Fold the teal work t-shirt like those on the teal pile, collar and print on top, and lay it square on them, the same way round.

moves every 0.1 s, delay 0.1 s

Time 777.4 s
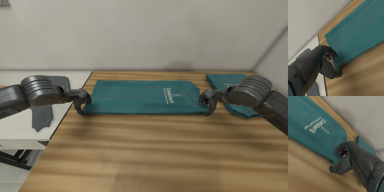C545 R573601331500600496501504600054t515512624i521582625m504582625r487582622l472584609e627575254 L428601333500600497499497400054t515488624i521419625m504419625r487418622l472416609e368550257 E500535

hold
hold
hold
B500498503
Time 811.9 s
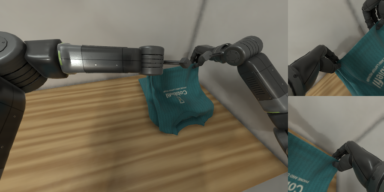C545 R562567375490591541478458588003t510531624i524548625m503551627r487549622l472549609e610574278 L512567361503591542492542410001t518464625i521447626m504450626r487453622l473451609e430527300 E500535

hold
R498500502 L498500502
R497502506 L497502506
R495504510 L495505510
R494505513499500500500 L495506513499500500500
R494507515 L494508515
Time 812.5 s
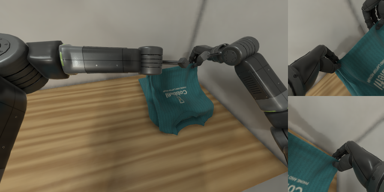C545 R561568378490591541478458588003t510531624i524548625m503551627r487549622l472549609e608574280 L511568364503591542492542410001t518464625i521447626m504450626r487453622l473451609e430528300 E500535

R493509517499500499500 L493509517
R493510518 L493510518
R493510518 L493510518499500499500
R493510517499500500500 L493511517e504507503
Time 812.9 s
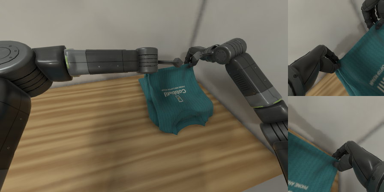C545 R559573385490591539477459588003t510531624i524548625m503551627r487549622l472549609e604575284 L509573370503591541492541409001t518464625i521447626m504450626r487453622l473451609e430532301 E500535

R494511517 L494511517499500500500
R493511517 L494511517
R493512517500500499500 L493512516499500500500
R493512516499500499500 L493513516
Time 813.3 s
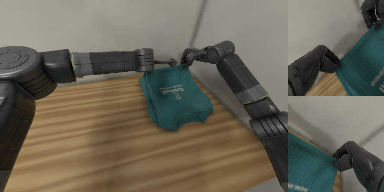C545 R557578392490592538477461589003t510531624i524548625m503551627r487549622l472549609e598575288 L507577378503592539492539408001t518464625i521447626m504450626r487453622l473451609e431535302 E500535

R494512516 L493512516499500500500
R494513516499500500500 L494513516499500500500
R494514515 L494513516
R494514515499500499500 L494515515499500500500
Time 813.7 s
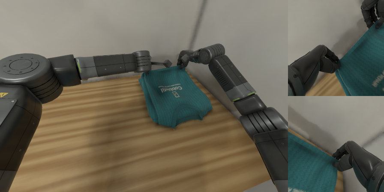C545 R555583399490593537477462590003t510531624i524548625m503551627r487549622l472549609e592575291 L504583385503593537492538408001t518464625i521447626m504450626r487453622l473451609e432539303 E500535

R494514515499501499500 L494515515499500500500
R494514515499501500500 L494515514499500500500e507509501
R494515513499500500500 L494515514499500500500
R495513511499500499500 L495513512499500500500
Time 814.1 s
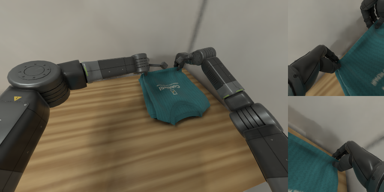C545 R553590406491593535477464590003t511531624i524548625m503551627r487549622l472549609e585574295 L503590391503593536492536407001t518464625i521447626m504450626r487453622l473451609e435544304 E500535

R496511509 L496512510
R497508507 L496508507
R497505505500500500500 L497505505500500500500
R498502502
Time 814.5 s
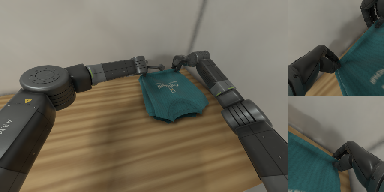C545 R551595410492594533476466591003t511531624i524548625m503551627r487549622l472549609e579573297 L501595396503594534492535407001t518464625i521447626m504450626r487453622l473451609e437547304 E500535

L499500500
hold
hold
hold
R499500501499500500500 L498499501499500500500
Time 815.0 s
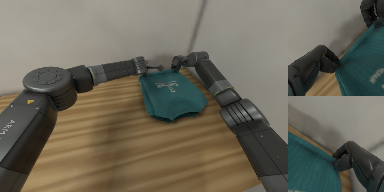C545 R551596411492594533476466591003t511531624i524548625m503551627r487549622l472549609e578573298 L501596397503594534492534406001t518464625i521447626m504450626r487453622l473451609e438548305 E500535

R498500502498500499500 L498500503498500500500
R497500504498500499500 L498501504497500499500
R497501504498500499500 L498501504
R497501504497501500500 L497501504498500500500
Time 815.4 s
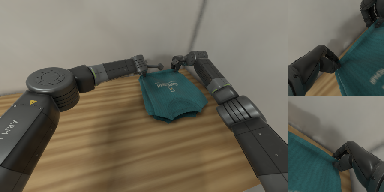C545 R551597413492595531476468592003t511531624i524548625m503551627r487549622l472549609e575571299 L501597398503595531492531405001t518464625i521447626m504450626r487453622l473451609e439548305 E500535

R497501503 L498502503498500501500
R498500501499500499500 L498501502
hold
R500499499500500500500
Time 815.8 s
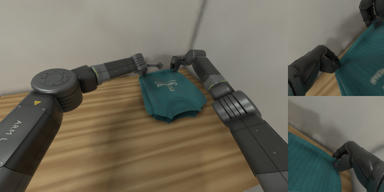C545 R550598414493596528476471593003t511531624i524548625m503551627r487549622l472549609e571567301 L500598399503596529492529405001t518464625i521447626m504450626r487453622l473451609e442549305 E500535

hold
L499499499
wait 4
R499499498
hold
R499499498
hold
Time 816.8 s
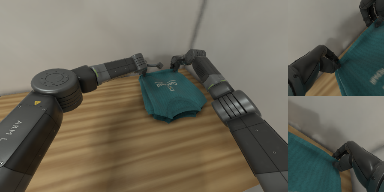C545 R550598414493596528476471593003t511531624i524548625m503551627r487549622l472549609e570567301 L500598400503596529492529405001t518464625i521447626m504450626r487453622l473451609e442549305 E500535

R498498501t506522493i496491496m501493496r500502500l499503501 L498498501t499479492i499511496m500505497r500497500l499497501
R497498504t505506498i498505500m500508499r500508500l498513502 L497498505t498496497i500496499m499491499r499485501l497488502
R496496506t504490500i499524502m500520499r499523501l499525501 L496497508t497514499i500481499m500479500r499476502l498476501
R496496505501500500500t504485501i500525501m501522500r500524499l501525499 L497497508t497520500i500478499m500475501r500477500l501475499
R496496502t503482501i498522499m501515498r501519499 L498494507t497522500i500479498m501482499r502488499
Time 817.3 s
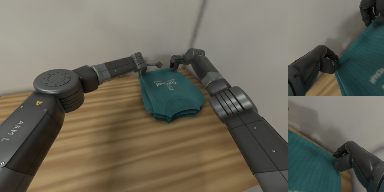C545 R550598416493596528476471593011t513531624i522556626m503559627r487558623l470562611e565562303 L499597402502596529492529405009t517465624i521441626m504442625r486440623l470439611e443550305 E500535

Rt501490500m501510498r501510499l502508499e486487502 L498493506501500500500t499511500i500491499m500490499r501491498l501491499
Rt500497500i499504499m500505499 L498493504t500503500i500498500m500497499l501496500
hold
hold
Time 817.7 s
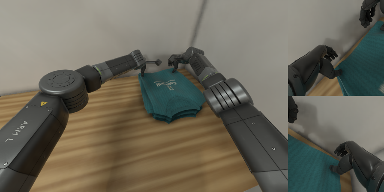C545 R549597418492595529476470592046t515516624i521577625m504577625r487577622l472579609e560557304 L499596405502595530492530405047t515485624i521422625m504423625r487424622l472421609e446550305 E500535

L499499499
hold
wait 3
L500498497
hold
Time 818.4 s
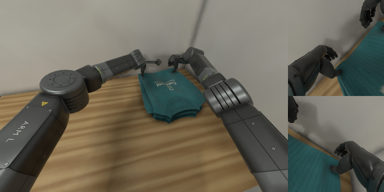C545 R549597418493595529476470592046t515516625i521577625m504578626r487578622l473580609e560557304 L499596405502595530492530405046t515484624i521423625m504423625r487422621l473420610e446550305 E500535

hold
hold
R501492497502500500500 L499494498502500499500
R500488496504500501500 L499488497503500499500
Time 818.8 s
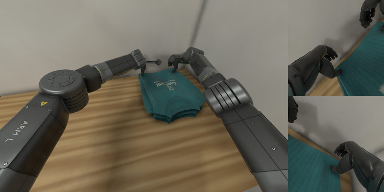C545 R549597418492595529476470592046t515516625i521577625m504578626r487578622l473580609e560557304 L499595405502595530492530405046t515484624i521423625m504423625r487422621l473420610e446550305 E500535

R500484493506500501500 L499482496504500499500
R500482490507499502500e534521492 L499479494505499500500e492488499
R501477489507499502500 L497476491504499500500e489485499
R502476487 L496475488e488485498
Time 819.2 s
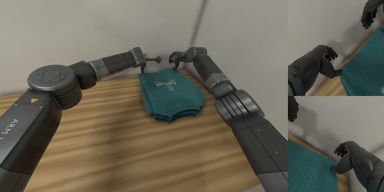C545 R550591416491593537477462590046t515516625i521577625m504578626r487578622l473580609e572566301 L499588403503593536493536407046t515484624i521423625m504423625r487422621l473420610e442546304 E500535

R503474486502500501500 L494476484e484484496
R504475484 L492477479e480485496
R506477482 L491480475499500500500e478486495
R507479481 L490482473498500500500e477487494
